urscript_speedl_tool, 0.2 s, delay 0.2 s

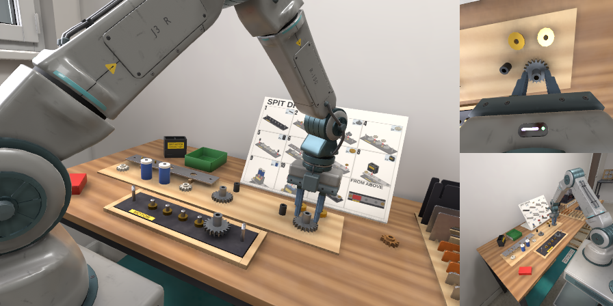R 215 331 571, 1 100 0, 87 -1 -49, 34. Base. Camera 1220, 3 32 95, 100 -9 0

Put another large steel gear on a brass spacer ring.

speedl(in_tool([0.000, 0.000, 0.002, 0.00, 0.00, 0.00]), a=5)
rq_move(176)
set_base([0.000, 0.000, 0.00])
